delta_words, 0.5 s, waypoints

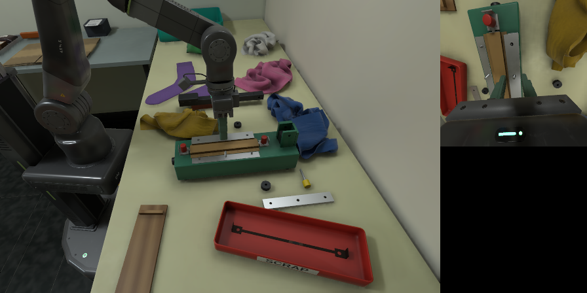R -10 431 490, 1 99 -14, -11 14 98, 33. Base. Camera 529, -3 71 71, 100 4 0

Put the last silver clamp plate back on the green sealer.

R right 61 up 24 near 57 tipaway 5 open 3 B500500500
